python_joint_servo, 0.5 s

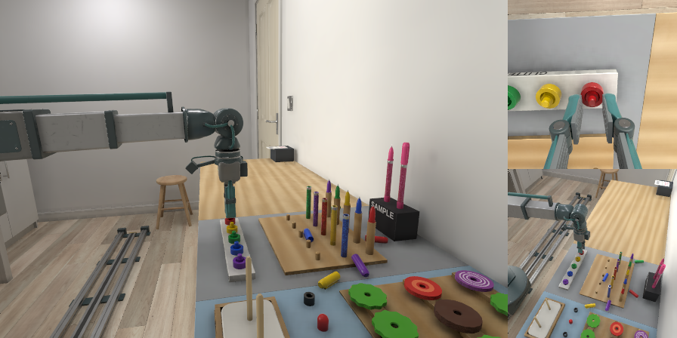R joints -9 91 116 126 0 -91 8, 742 108 872, 0 0 -100, -2 100 0, 22. Torso joints 596. Base. Camera 701 -599 1141, 15 96 -22, 99 -15 -2
arm.servo_j([-0.155, 1.590, 0.116, 0.126, -0.002, -1.591, 0.132])
arm.gripper.move(0.022)
torso.move(0.596)
base.move(0.000, 0.000, 0.000)

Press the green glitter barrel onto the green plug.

arm.servo_j([-0.140, 1.667, 0.163, 0.172, -0.002, -1.668, 0.117])
arm.gripper.move(0.025)
